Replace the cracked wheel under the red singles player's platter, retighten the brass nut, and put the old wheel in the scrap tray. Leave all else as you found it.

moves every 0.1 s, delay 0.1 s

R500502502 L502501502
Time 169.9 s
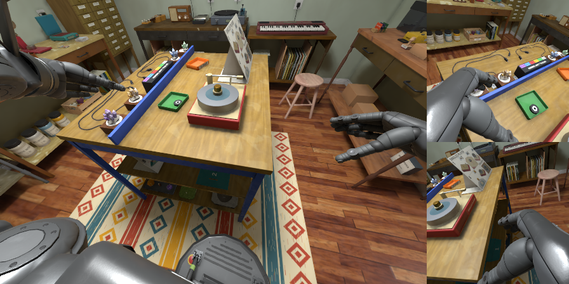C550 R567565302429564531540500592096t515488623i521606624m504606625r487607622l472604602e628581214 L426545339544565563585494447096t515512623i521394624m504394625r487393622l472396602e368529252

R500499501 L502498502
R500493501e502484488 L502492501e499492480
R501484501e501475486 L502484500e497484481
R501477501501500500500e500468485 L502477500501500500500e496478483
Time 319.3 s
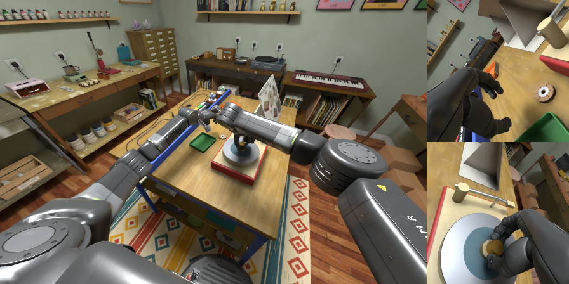C543 R531613366501600500574500567025t516527624i524567625m506567625r490541556l478542551e567563297 L497624419511591539432536436043t515482624i524424626m506424625r490460566l479460559e433598325

R501502500499440501500i500501500m500501500
R500502501499439501500i500502500m500501500r500499502l500499502
R500502502500444501500m500501500r500501504l500499503e537496483
R501502502500450501500m500501500r500501504
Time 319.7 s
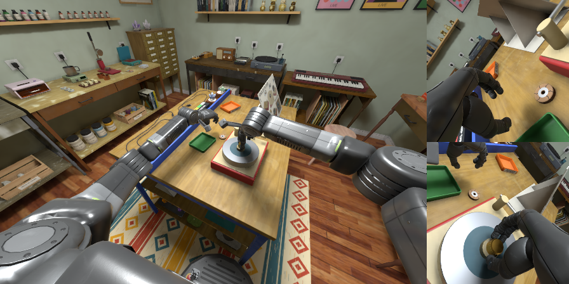C543 R531613366500600500501500600028t516525624i524569625m506569625r490541558l478541552e588563291 L496624419511591539432536436043t515482624i524424626m506424625r490460566l479460559e433598325

R502501503500454501500t499499501r500500503l500500503
R501502503500457501500
R502501504500458501500r500500502
R502501503500458500500r500500502l500500502
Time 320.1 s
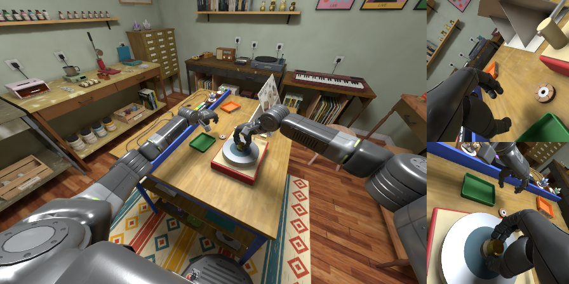C543 R531613366500600500443500582030t515524624i524570625m506569625r490541561l478541556e594564288 L496624420511591539432536436043t515482624i524424626m506424625r490460566l479460559e433598325

R502502504500456500500t500499500
R502502505500455500500r500499503l501499503
R501501505501464500500t500506500i499495500m500495500r500499503
R501501504501481500500t500506500l501499502
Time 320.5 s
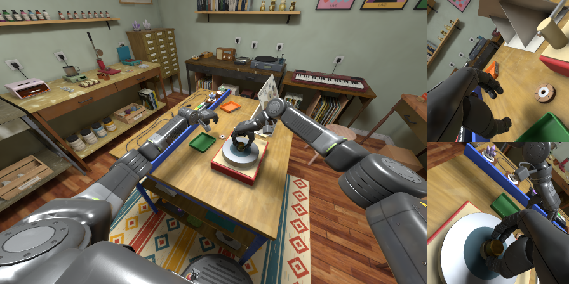C543 R531613366499600499406500535031t515524625i524569625m506569625r490541565l478540559e585569292 L496624419511591539432536436043t515482624i524424626m506424625r490460566l479460559e433598325

R503502504501504499500t500506500i500495500m500495500e517495494
R503502503500526499500t500504499i500500499m500500499e537493486
R502502502500540500500t500509497i500498499m500498498r500500498l500500498
R501502501500544501500t501513496i499495498m500495497r500500497
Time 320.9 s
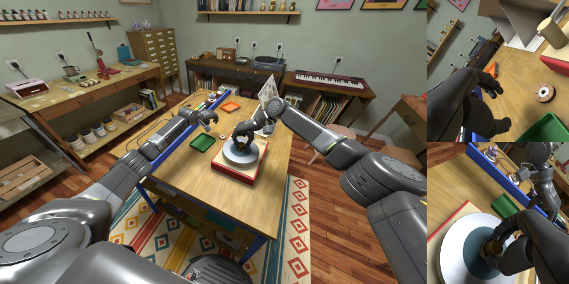C543 R531613366501600500412501547023t515528625i524565625m506566625r491540566l479539560e585568292 L496624419511591539432536436043t515482624i524424626m506424625r490460566l479460559e433597325

R501501501500543501500i499494499m500493498l501500497
R500501502500542501500t502512497i499493498r500500497
R500501502500543501500r500500497l501501498e506486498
R500501502500544500500l500500498
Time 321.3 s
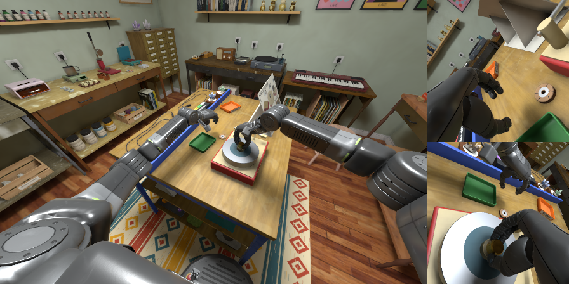C543 R531613366500600500452500588021t515529624i524565625m506566625r491540562l479539556e594563288 L496624419511591539432536436043t515482624i524424626m506424625r490460566l479460559e433598325

R500501502500548500500r499500497l500500498
R500501502499554500500e477489512
R500501502499559500500r500501497l500501498
R500501502500560499500
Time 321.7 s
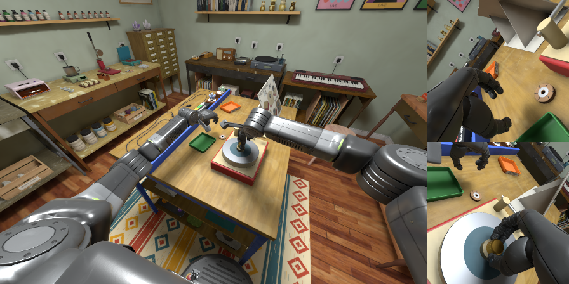C543 R531613366499600500518500598021t515530624i524565625m506566625r490540559l479540554e588561291 L496624419511591539432536436043t515482624i524424626m506424625r490460566l479460559e433597325

R500501502500561499500e448497516
R500501502499562500500r499501499l500501498
R500501502499553500500t502507498i499496499m500496498r500501499l500500499
R500501502499530499500t500501500i500499500m500499500r500500501l500500501
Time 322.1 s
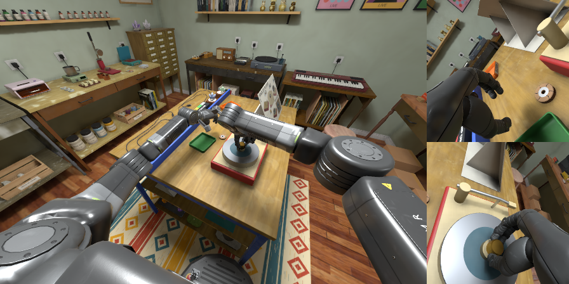C543 R531613366499600501585500553021t515529624i524565625m506566625r490541557l478541552e568561297 L496624419511591539432536436043t515482624i524424626m506424625r490460566l479460559e433598325

R500501501499502499500t500499500i500501500m500501500r500499501
R501502501499472500500t500499500i500502500m500501500e536492496
R501502501499451501500t501498500i500502500m500502500
R502502500499441500500t500497500i500502500m500502500
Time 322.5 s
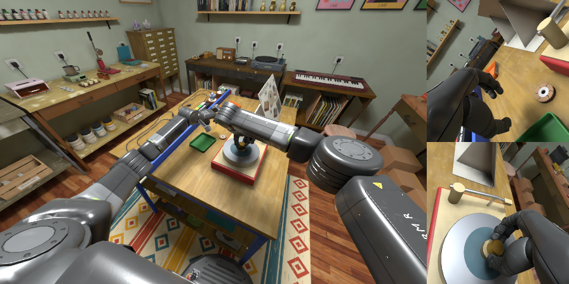C543 R531613366500600500580500561024t514528624i524567625m506567625r490541558l478541553e565561298 L497624419511591539432536436043t515482624i524424626m506424625r490460566l479460559e433597325

R501502500499440500500i500501500e558493482
R501502500499440501500
R501501501500441501500t500499500i500501500r500500502l501499502e544496481
R501502502500447501500t500499500r500498503l500499504e532495485
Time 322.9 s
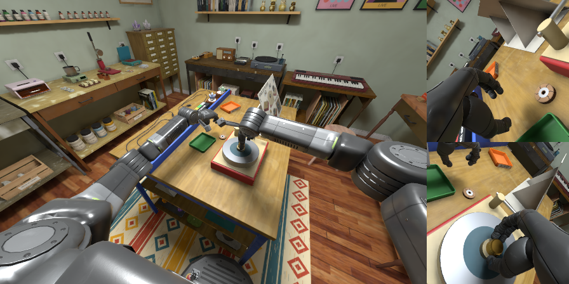C543 R531613366500600500510500600029t515525624i524568625m506569625r490540558l478541553e586560292 L496624420511591539432536436043t515482624i524424626m506424625r490460566l479460559e433598325

R501501502500453501500r500500505l500499504
R501501503500457501500i500501500r500500504l500499504
R502501503500458501500r500501503
R502502504500458500500r500500502
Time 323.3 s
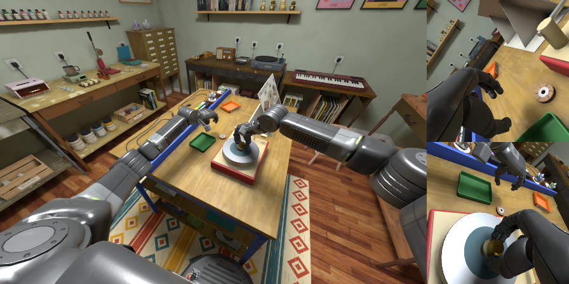C543 R531613366500600500448500585030t514524624i524569625m506569625r490540564l478539558e594561288 L496624419511591539432536436043t515482624i524424626m506424625r490460566l479460559e433597325

R502502504500457500500r500500502
R501502504500455500500
R501501505501457500500t501502500i500498500m500497500
R501501505501471500500t501505500i500496500m500495500
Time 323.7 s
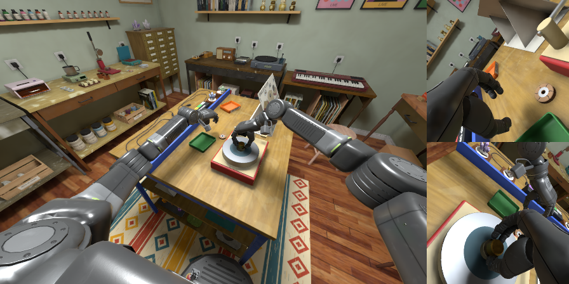C543 R531613366500600499409500541030t514524624i524570625m506569625r490540566l478539559e587567291 L496624419511591539432536436043t515482624i524424626m506424625r490460566l479460559e433597325

R503501505501491500500m500495500
R503501503500516499500t500499500i500496500m500496500e529494488
R503502502500535500500t499501499i500501500m500499499
R502502501500543500500t500507499i499499500m500497499r500500499
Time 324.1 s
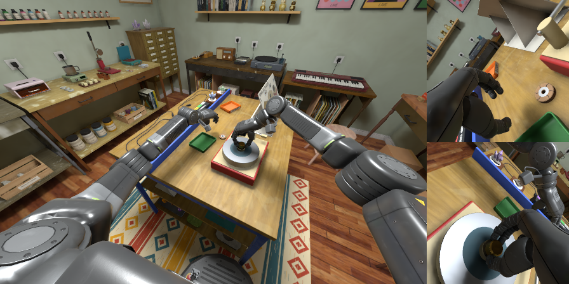C543 R531613366501600500408501539025t515525625i524565625m506565626r490540566l478539559e583568292 L496624419511591539432536436043t515482624i524424626m506424625r490460566l479460559e433598325

R502503501500542501500t501513497i499497499m500494498r500500497l501501498e533479485
R500502501500541501500t501514496i499494498m500492497e521479491
R500502501500542501500t501512497r500500497l501501497e512494494
R500502502500544500500t501512497i499494499m499491497r500500497e502511498
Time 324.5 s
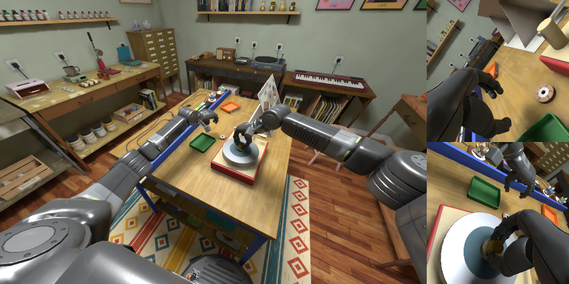C543 R531614366500600500445500583021t515530624i524565625m507566625r490540563l479540557e593563288 L496624420511591539432536436043t515482624i524424626m506424625r490460566l479460559e433598325

R500502502500548500500r500500497l500500498e492513503
R500502502500553500500r500500497l500500498
R500502502499557500500
R500502502499560500500r500501497l500501498e459494518
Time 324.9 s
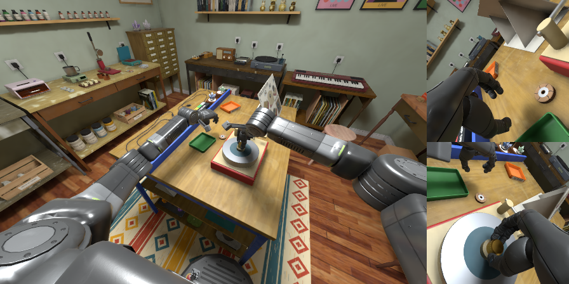C543 R531613366499600500509500600021t515530624i523565625m506565626r490540560l479540554e590567290 L496624419511591539432536436043t515482624i524424626m506424625r490460566l479460559e433598325

R500502502499561499500e452491517
R500502502500562499500
R500502502499559499500r499501499l500501498e441489512
R500502501499541500500
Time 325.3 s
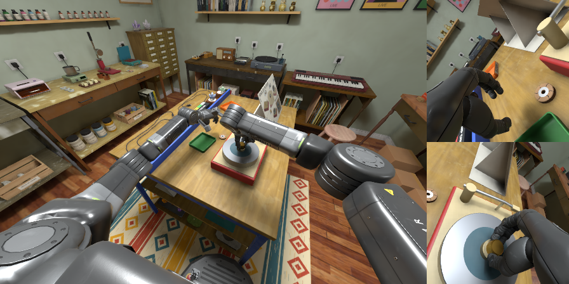C543 R531613366499600501579500561020t515529624i523565625m506565625r490541557l479541553e571565296 L496624419511591539432536436043t515482624i524424626m506424625r490460566l479460559e433598325

hold
R500502501499504500500r500502499
R500502501
Rt500511497m500492497
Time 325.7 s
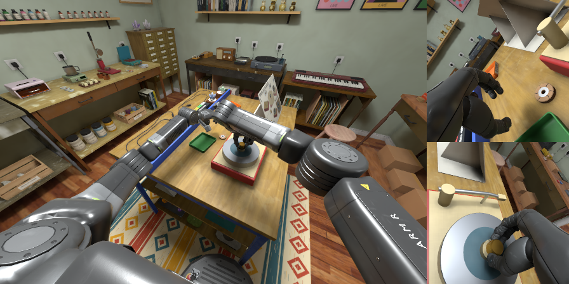C543 R531613366500600501592500539020t515529624i523565625m506565626r490542556l478542551e560564298 L497624419511591539432536436043t515482624i524424626m506424625r490460566l479460559e433598325

Rt500506498i500497499m500496498
Rt500501500i500499500m500499500r500499500
R500502501499489500500t500499500i500501500m500501500
R501502501499467500500t500498500i500501500m500501500e542493495
R502502501500449501500t500498500i500502500m500502500
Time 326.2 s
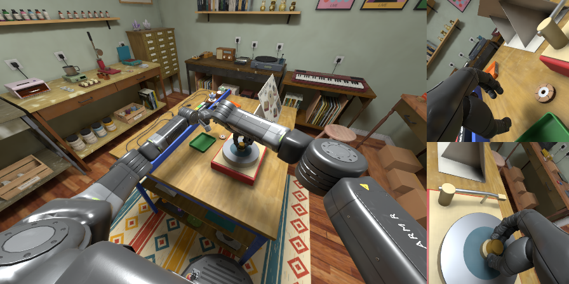C543 R531613366500600500590500543023t516529624i524567626m506566626r490542556l478542551e561564298 L497624419511591539432536436043t515482624i524424626m506424625r490460566l479460559e433598325

R502502501500442501500t500497500i500502500m500502500
R501502501500441501500m500503500e556496483
R501502501500439500500r500500501l500500501
R501502501500442500500t500498500r500499502l500498504e543495481
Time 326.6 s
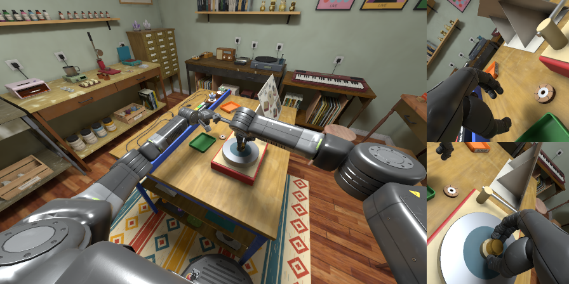C543 R531614366500600500537500593028t516526624i524569626m506569626r490542556l478542551e582563294 L497624419511591539432536436043t515482624i524424626m506424625r490460566l479460559e433598325

R502502502500448501500i500501500r500499506l500499503e531494485
R502501503500454501500r500500504l501498505
R502500504500457501500r500500503l500500503
R502501504500458501500r500500502l500500503
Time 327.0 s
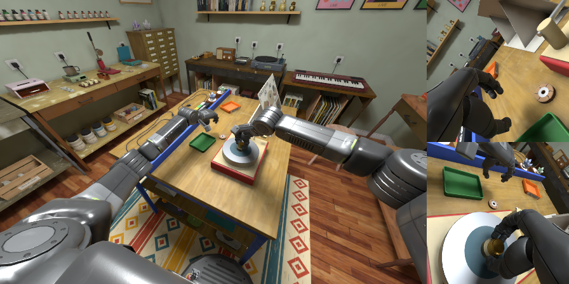C543 R531613366501600500465500594031t515524624i524570626m506570626r490541561l478540555e594562288 L496624420511591539432536436043t515482624i524424626m506424625r490460566l479460559e433597325

R502501504500458500500r500500502l500500502
R502502504500457500500r500500502
R502502504500455500500r500500502
R502502505500459500500t500503501i500495500m501495500r500499503l501499501
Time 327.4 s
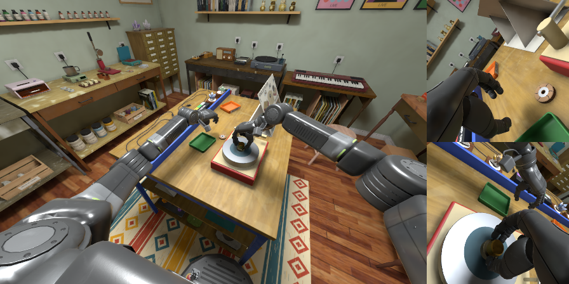C543 R531613366500600500420500559031t515524624i524570626m506570626r490541563l478540558e590567289 L496624420511591539432536436043t515482624i524424626m506424625r490460566l479460559e433598325

R501501505501475500500t500504501i500494500m501494500r500499502
R502501504501496500500t500504500i500494500m500494499
R504501503500521499500i500499499m500498499e534495487
R503502502500537500500t500507498i499498499m500497498r500500499e544490483
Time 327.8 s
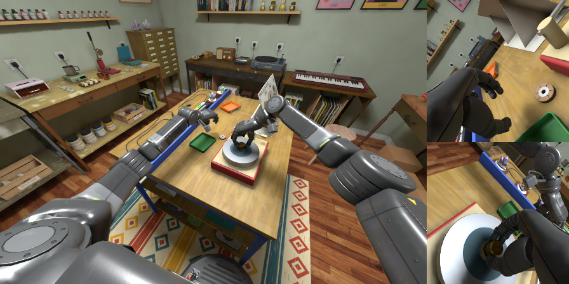C543 R531613366500600500404500528024t516526625i524564626m506565626r490540566l479539559e581568293 L496624419511591539432536436043t515482624i524424626m506424625r490460566l479460559e433598324

R502502501500544500500t500512497i499495499m500495498r500500497l500500498
R501502501500544501500t501513496i499492498m499492497l501500497
R501502501500542501500t501512497r500500497e519483492
R501502501500542500500t502511497r500500497l501501497
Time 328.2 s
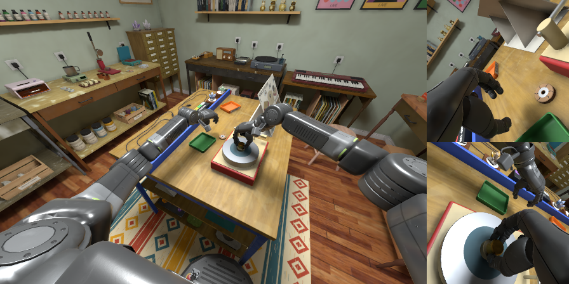C543 R531613366500600500432500573021t515529624i524564625m506566625r490540564l479539557e592565288 L496624419511591539432536436043t515482624i524424626m506424625r490460566l479460559e433598325

R501501501500544500500m500492497r500500497
R501501501500546500500r500500497l500500498
R501502501500551500500r500500497l500500498
R500502502500557499500
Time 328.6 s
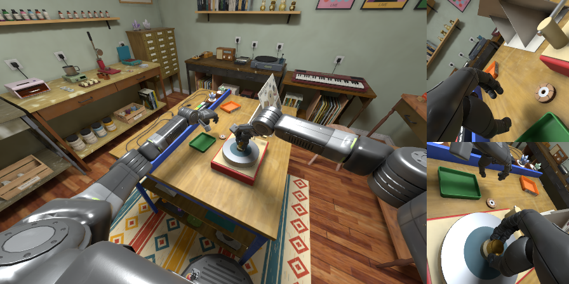C543 R531613366499600500484500599020t515530624i524564625m506565625r490540560l479540554e592560289 L496624419511591539432536436043t515482624i524424626m506424625r490460566l479460559e433598324

R500501502500560499500
R500501502500561499500r500501498l500501499e449496517
R500501502499561499500
R500501502499557499500t501508498i499494498m500494498r500501499
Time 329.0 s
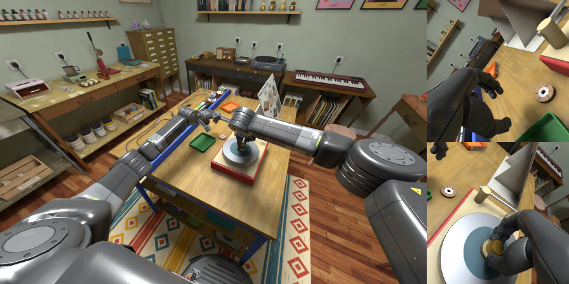C543 R531613366499600500559500580020t515529624i524564625m506565625r491540558l479540553e576561295 L496624419511591539432536436043t515482624i524424626m506424625r490460566l479460559e433598325

R500502501499537499500t500503499i500498499m500498499r500500501
R500501501500512499500t500499500i500501500m500501500r500499501l500499501
R501501501500480500500i500501500m500501500e528493497
R501501501500455500500t500498500i500502500m500501500
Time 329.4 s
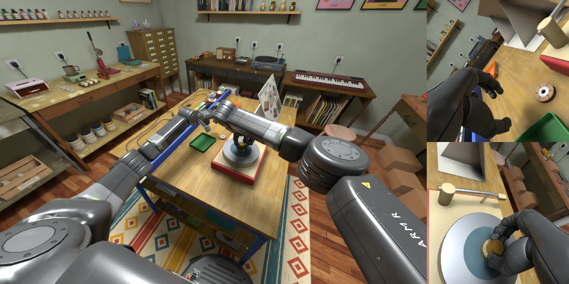C543 R531614366500600500592500540022t515528624i525565625m506566625r491540558l479540552e560562298 L497624419511591539432536436043t515482624i524424626m506424625r490460566l479460559e433598324

R502502500499442500500t500497500i500502500m500502500
R501502501499440500500t500497500i500502500m500503500e561493482
R501502501500439501500
R501502502500440501500i500501500m500501500r500500501l501500501e546496481
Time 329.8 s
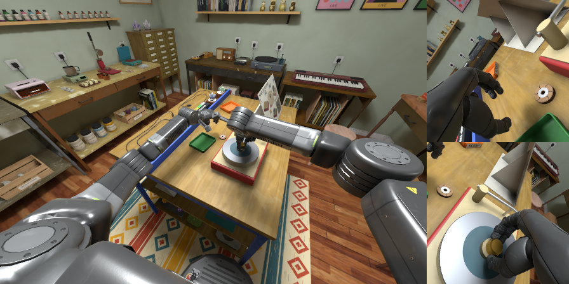C543 R531614366500600500545500589028t515525624i525568625m506569625r491540558l478540553e580560294 L497624419511591539432536436043t515482624i524424626m506424625r490460566l479460559e433598325

R501502502500446501500i499501500r500500503l500500503e534494484
R501501503500452501500r500500504l500500503
R501501503500457501500t500499500l500500503
R502502503500458501500r500500502l500500503
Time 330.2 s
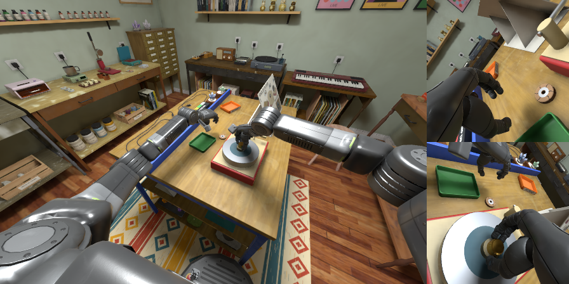C543 R531613366500600500471500596030t515525624i524569625m506570625r491540561l478540555e593560289 L496624420511591539432536436043t515482624i524424626m506424625r490460566l479460559e433597325

R502501503500458500500r500500502l500500502
R502501504500457500500l500500502
R502501504500456500500r499500502
R502502505501455500500i500499500m500499500r499500502l501500501
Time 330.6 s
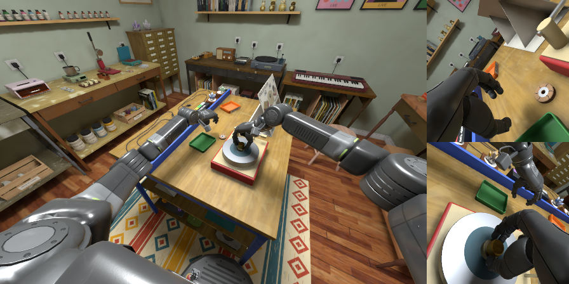C543 R531613366500600499424500564031t515524624i524569625m506570625r491540564l478539558e591566289 L496624420511591539432536436043t515482624i524424626m506424625r490460566l479460559e433598325

R502502505501466500500t500504500i500495500m500495500
hold
R503501503500509499500i500495500m500495500e522494492
R503501502500530499500t500501500i500500499m500499500
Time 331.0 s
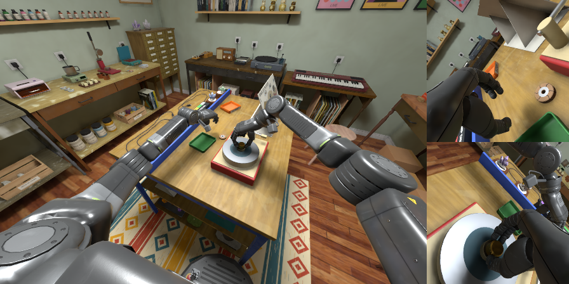C543 R531614366500600500403500525025t516526624i524565625m506566625r490540565l479539559e580568293 L496624419511591539432536436043t515482624i524424626m506424625r490460566l479460559e433598325

R503502501500542500500t500506499i500499499m500498499r500501499l500500499
R502502501500544501500t501510498i499496499m500496498r500500497l500500497
R501502502500542501500t501511497i499494499m500494497
R500502502500542500500m500493497r500500497l501501497e515491492
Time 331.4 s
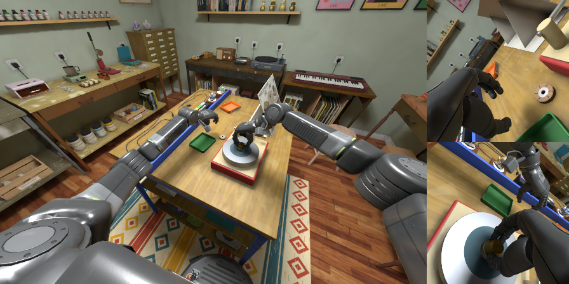C543 R531614366501600500426501567022t515529624i524565625m506566626r490540564l479540558e592565289 L496624419511591539432536436043t515482624i524424626m506424625r490460566l479460559e433598325

R500502502500543500500i499494498r500500497e505508496
R501502502500546500500t501511497i499492498m500491497l501501498e497513500
R501501502500550500500r500501497l500500498
R501501502500553500500l500500498
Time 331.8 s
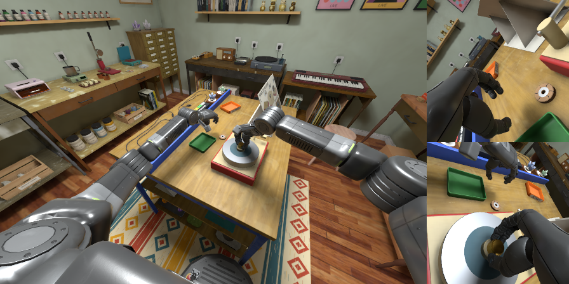C543 R531614366500600499475501597021t514530623i524564625m506566625r490540561l479541555e592567288 L496624419511591539432536436043t515482624i524424626m506424625r490460566l479460559e433598325

R501501502500555499500
R502501501500548499500t505511497r500501498l500501498
R502501501500529499500
Rt509511497l500501498
